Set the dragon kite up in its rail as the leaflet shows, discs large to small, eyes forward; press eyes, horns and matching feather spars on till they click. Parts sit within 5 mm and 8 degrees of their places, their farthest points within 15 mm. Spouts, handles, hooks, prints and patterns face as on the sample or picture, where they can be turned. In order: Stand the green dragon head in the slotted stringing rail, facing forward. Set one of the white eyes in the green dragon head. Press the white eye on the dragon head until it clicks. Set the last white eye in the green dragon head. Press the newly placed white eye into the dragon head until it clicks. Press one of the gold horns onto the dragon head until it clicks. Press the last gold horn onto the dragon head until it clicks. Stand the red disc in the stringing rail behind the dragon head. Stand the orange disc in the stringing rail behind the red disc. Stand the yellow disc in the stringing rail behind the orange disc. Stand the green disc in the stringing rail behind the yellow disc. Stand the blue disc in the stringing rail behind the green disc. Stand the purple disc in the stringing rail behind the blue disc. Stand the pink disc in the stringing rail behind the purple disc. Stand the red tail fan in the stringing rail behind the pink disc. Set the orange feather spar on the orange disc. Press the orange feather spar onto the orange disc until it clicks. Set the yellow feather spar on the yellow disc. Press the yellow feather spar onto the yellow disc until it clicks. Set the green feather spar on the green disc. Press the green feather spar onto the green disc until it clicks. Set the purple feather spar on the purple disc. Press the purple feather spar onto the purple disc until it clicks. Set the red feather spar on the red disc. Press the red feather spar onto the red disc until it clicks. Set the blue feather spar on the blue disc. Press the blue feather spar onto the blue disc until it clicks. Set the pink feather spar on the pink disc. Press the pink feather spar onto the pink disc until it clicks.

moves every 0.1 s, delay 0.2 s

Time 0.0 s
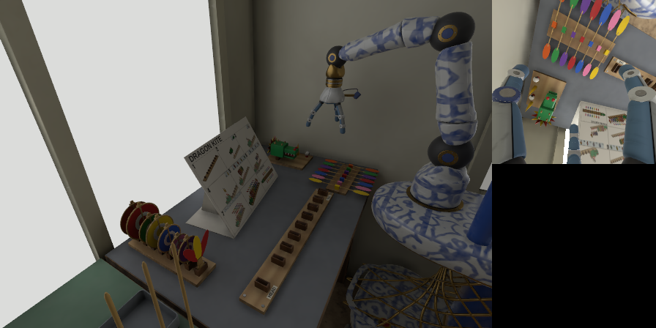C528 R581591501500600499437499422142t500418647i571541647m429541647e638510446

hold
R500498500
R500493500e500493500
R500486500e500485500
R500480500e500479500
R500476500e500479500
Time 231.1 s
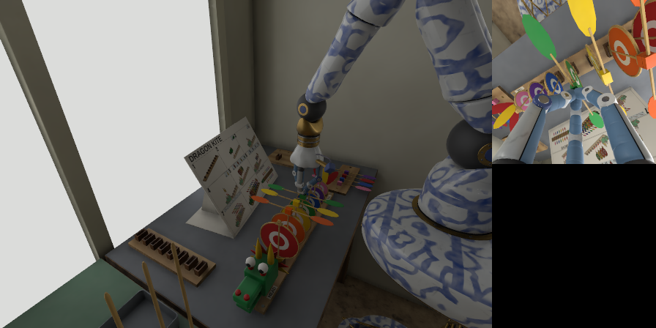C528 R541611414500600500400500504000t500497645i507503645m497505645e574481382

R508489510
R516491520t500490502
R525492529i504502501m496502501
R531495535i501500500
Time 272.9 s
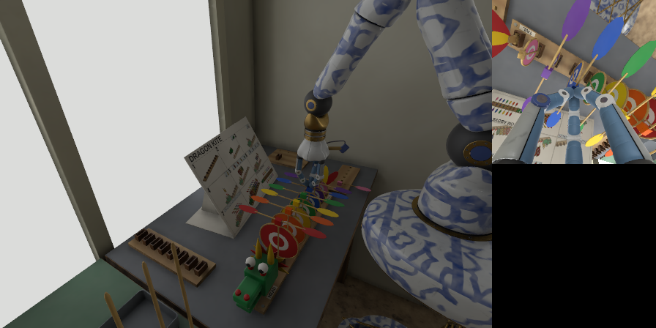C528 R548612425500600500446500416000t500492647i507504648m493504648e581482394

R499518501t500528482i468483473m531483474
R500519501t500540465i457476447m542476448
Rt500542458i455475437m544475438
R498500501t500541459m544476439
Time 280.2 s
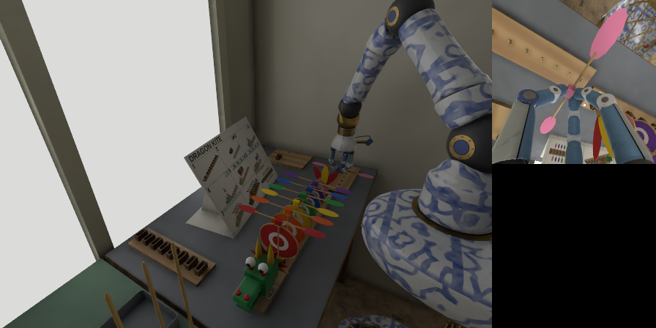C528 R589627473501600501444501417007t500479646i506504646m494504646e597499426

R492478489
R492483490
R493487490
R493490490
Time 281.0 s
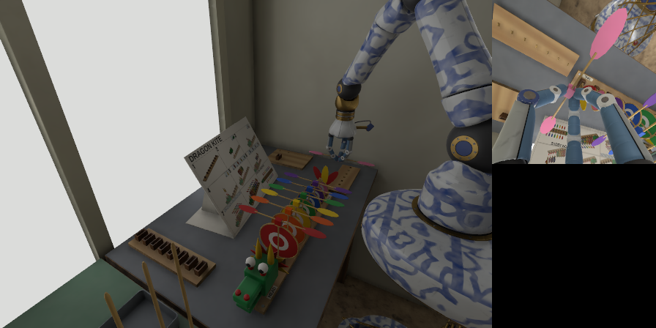C528 R582611464501600500444501417007t500479646i506504646m494504646e596487412

R488492485
R486494484
R482495481
R478496480500499501500
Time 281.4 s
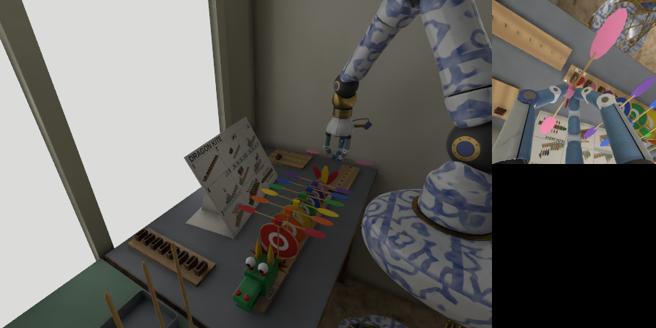C528 R577607458501600500445500417007t500479646i506504646m494504646e595484408

R476500480
R477504483e486500493
R481508487e486502497
R486510491
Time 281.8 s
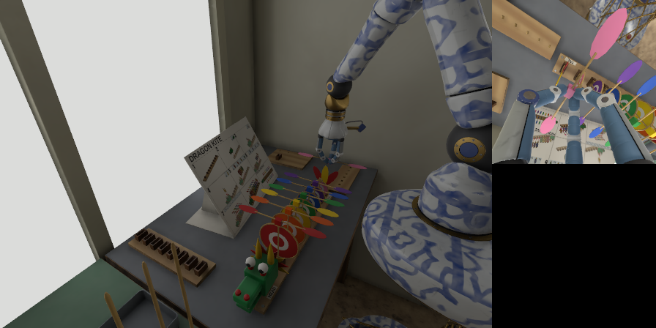C528 R568607450500600500446500416007t500479646i506504646m494504646e593482403

R491511494
R494511496
R496512498
R497512499
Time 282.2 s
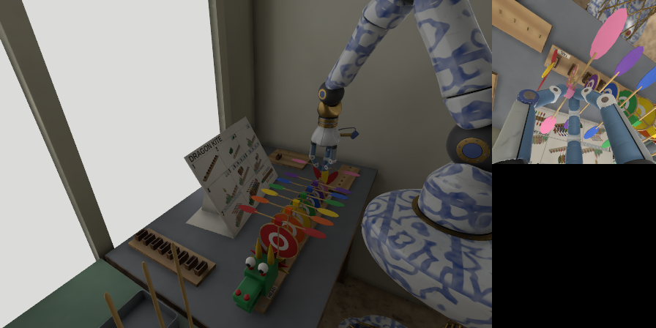C528 R563611447500600500446500416007t500479646i506504646m494504646e588484403

R498507499
hold
R501500500
hold
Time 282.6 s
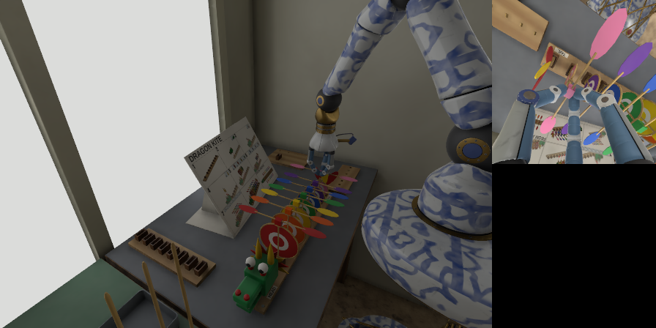C528 R562615446500600500446500416007t500479646i506504646m494504646e585486405

hold
hold
R497501502502499496500
R495504503503498493500
R496507502502498495500
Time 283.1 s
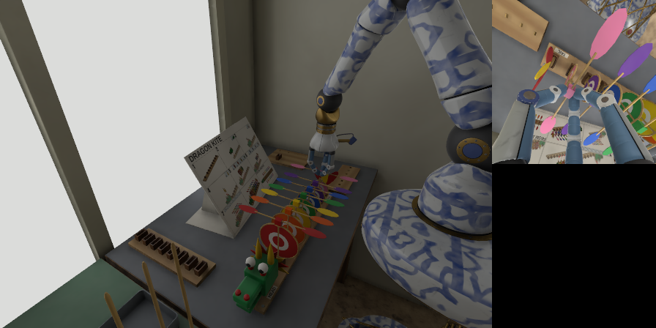C528 R562615446500600500446500416007t500479646i506504646m494504646e585486405

R500510500
R501509500
R500508500
R500505500
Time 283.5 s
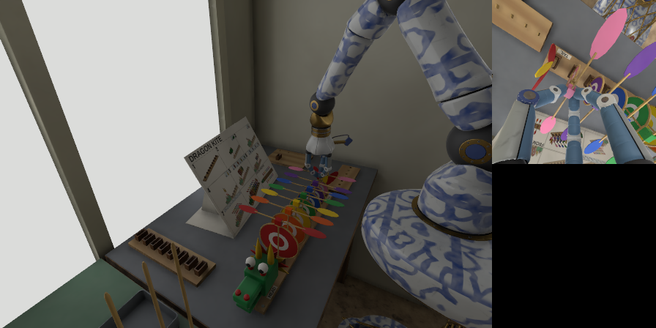C528 R561618447506600503448506415007t500479646i506504646m494504646e580488405

hold
hold
hold
Rt500507497i492495495m508496495
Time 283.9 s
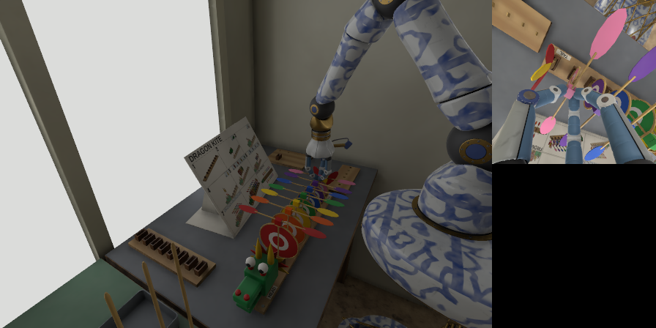C528 R561620447506600503448506415007t500479646i506504646m494504646e579489406

Rt500502499i497498498m503498498
Rt500499500i501500500m499500500
Rt500499500i501501500m499501500
Rt500498500i502501500m498501500
Rt500498500i502501500m498501500
Rt500494500i506503500m494503500
Rt500494500i512507500m488506500
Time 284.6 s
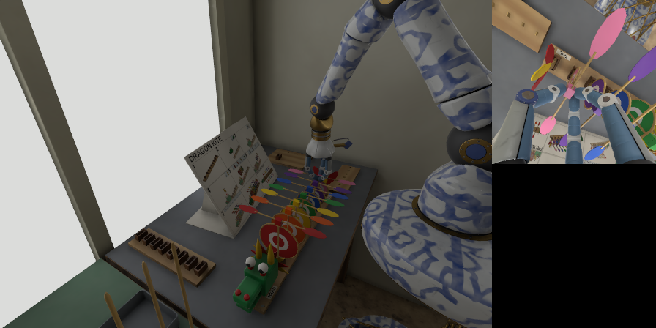C528 R561620447506600503448506415011t500477647i507505646m492505646e579489406

Rt500497500
Rt500501500m492505501
R500498500t500503500
R500493500t500504500
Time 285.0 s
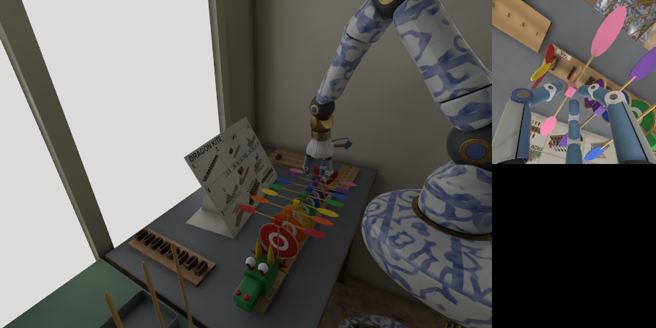C528 R561620447506600503448506415029t500471647i516510646m483509646e579489406

R500488501i498499500m502499500
R503487504499500503500t500505500i497498500m504497500
R506488506497500506500t500505500i497498500m505497500
R505492505498500505500t500505500i496498500m505497500
